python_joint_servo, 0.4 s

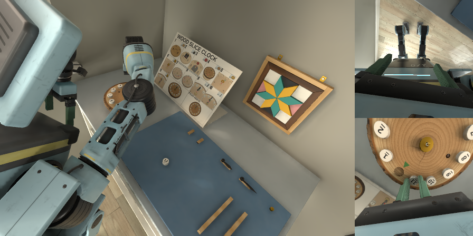R joints 138 3 -95 46 -80 95 10, 672 -60 64, 0 0 -100, -53 85 0, 23. L joints 141 6 -69 107 -48 100 -82, 284 -26 176, -38 1 -93, -22 -97 8, 110. Torso joints 227. Base. Camera 62 -487 624, 66 20 -73, 41 -91 12
right.servo_j([2.415, 0.061, -1.652, 0.794, -1.391, 1.651, 0.170])
right.gripper.move(0.023)
left.servo_j([2.467, 0.108, -1.210, 1.868, -0.837, 1.741, -1.432])
left.gripper.move(0.110)
torso.move(0.227)
base.move(0.000, 0.000, 0.000)

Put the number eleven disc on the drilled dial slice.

right.servo_j([2.413, 0.062, -1.652, 0.798, -1.392, 1.649, 0.172])
right.gripper.move(0.038)
